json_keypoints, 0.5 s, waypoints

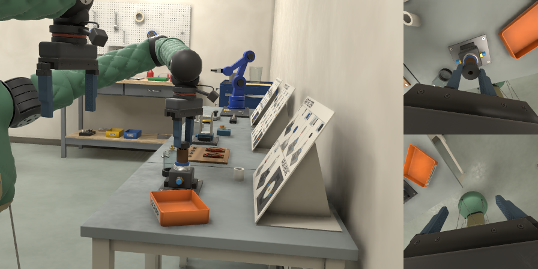R 541 -145 1060, 0 0 -100, -10 -99 0, 110. L 623 252 935, 0 0 -100, -31 -95 0, 37. Camera 1039 -846 1166, -31 93 -17, 95 32 5
{"right": {"points": [540.6, -144.7, 1180.0, 547.3, -80.1, 1060.0, 534.3, -209.4, 1060.0]}, "left": {"points": [623.2, 252.3, 1054.7, 614.6, 225.1, 934.7, 632.1, 279.1, 934.6]}}

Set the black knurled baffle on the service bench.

{"right": {"points": [540.7, -144.6, 1180.1, 547.4, -80.0, 1060.1, 534.5, -209.3, 1060.1]}, "left": {"points": [622.9, 252.8, 1055.2, 639.8, 236.1, 935.3, 606.3, 269.1, 935.2]}}
